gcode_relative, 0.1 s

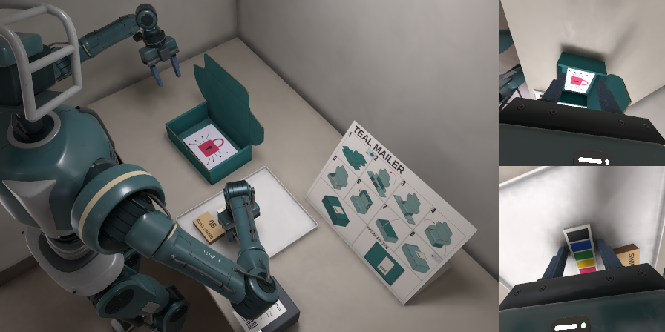R 330 -247 19, -1 0 -100, -97 25 1, 57. L 511 239 195, -4 -31 -95, 99 -14 0, 58. Base. Camera -103 -720 1234, 42 41 -81, 69 -73 -2

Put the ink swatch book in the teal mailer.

T1 G91 G1 X0.0 Y0.0 Z0.0 A0.0 B0.0 C0.0 S54.4
